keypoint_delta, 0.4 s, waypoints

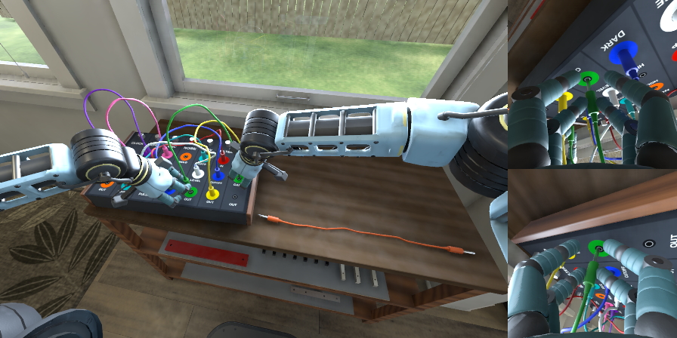R -25 431 375, -17 90 40, -50 27 -82, 23, tips 19 -20 131, 19 19 131, -19 11 131, -19 -14 131. L -193 432 322, 24 89 39, -63 -16 76, 24, tips 18 20 131, 19 -20 131, -19 -12 134, -19 12 133. Base. Camera 538, 0 75 67, 100 0 0

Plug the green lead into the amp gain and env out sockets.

R500514500i500500500m500492501r500516494 L501514500496500504502501497t500501500i500500500m500516493r500485494
